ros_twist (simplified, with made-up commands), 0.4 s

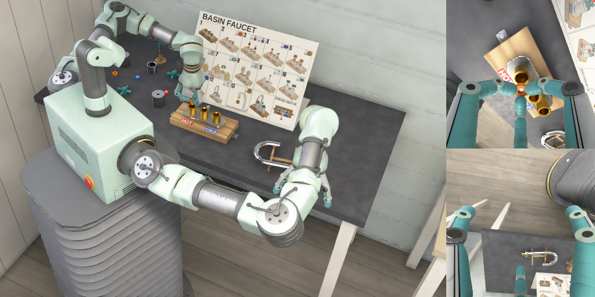R 376 -455 1107, 0 0 -100, 0 100 0, 142, tips 0 -82 147, 71 41 147, -71 41 147. L 493 176 944, 1 0 -100, 94 35 1, 15, tips 0 16 132, 13 -7 132, -13 -7 132. Base. Camera -464 -991 2205, 49 51 -71, 74 -67 3

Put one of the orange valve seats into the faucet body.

right_twist: {linear: {x: 0.000, y: 0.000, z: 0.000}, angular: {x: 0.00, y: 0.00, z: 0.00}}
right_gripper: {position: 0.142}
right_thumb: {thumb_x: 0.000, thumb_y: 0.000, thumb_z: 0.000}
right_index: {index_x: 0.000, index_y: 0.000, index_z: 0.000}
right_middle: {middle_x: 0.000, middle_y: 0.000, middle_z: 0.000}
left_twist: {linear: {x: 0.002, y: 0.010, z: -0.045}, angular: {x: 0.00, y: 0.02, z: 0.00}}
left_gripper: {position: 0.000}
left_thumb: {thumb_x: 0.000, thumb_y: 0.000, thumb_z: 0.000}
left_index: {index_x: 0.000, index_y: 0.000, index_z: 0.000}
left_middle: {middle_x: 0.000, middle_y: 0.000, middle_z: 0.000}
cmd_vel: {linear: {x: 0.000, y: 0.000}, angular: {z: 0.000}}
